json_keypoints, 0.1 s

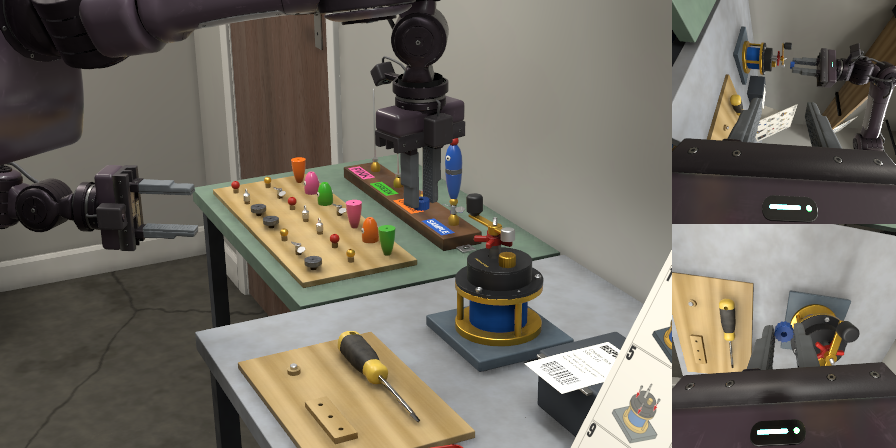R 451 -367 198, 0 1 -100, 98 -22 0, 21. L 297 -79 159, 51 -86 0, 0 0 100, 50. Base. Camera -629 -1207 693, 69 63 -36, 67 -75 -4
{"right": {"points": [450.6, -368.2, 317.7, 430.8, -362.6, 197.6, 471.1, -371.5, 197.7]}, "left": {"points": [235.7, 24.1, 159.6, 297.0, -79.1, 194.1, 297.0, -78.9, 124.4]}, "base": [0.0, 0.0, 0.000]}

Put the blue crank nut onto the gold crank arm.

{"right": {"points": [475.0, -407.1, 334.0, 465.2, -404.3, 214.0, 485.1, -408.8, 214.0]}, "left": {"points": [235.6, 24.3, 160.0, 297.1, -78.7, 194.7, 297.1, -78.6, 125.0]}, "base": [0.1, -0.1, 0.000]}
